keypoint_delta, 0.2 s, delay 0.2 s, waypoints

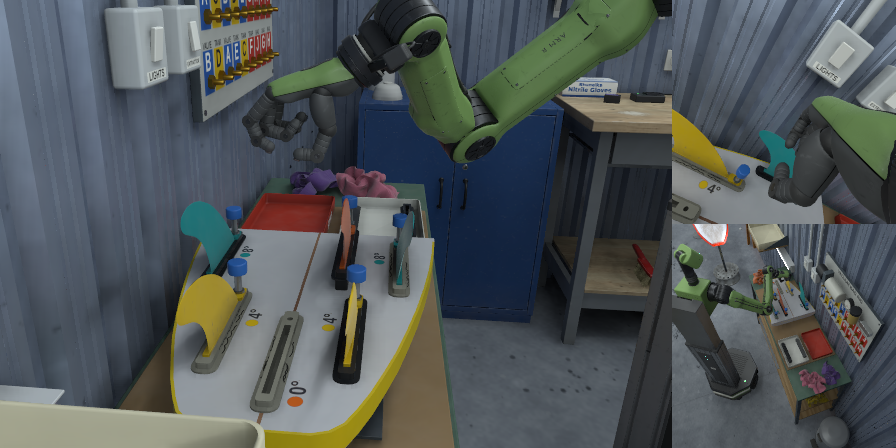R -64 194 716, -24 97 -2, -96 -24 12, 12, tips 17 28 106, 17 66 107, 6 43 74, -10 40 66. Base. Camera 485, 0 36 93, 100 -1 0

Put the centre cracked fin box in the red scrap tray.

R500500500505501499496499500t500499500i500499500m500500500r500500499 B500500618
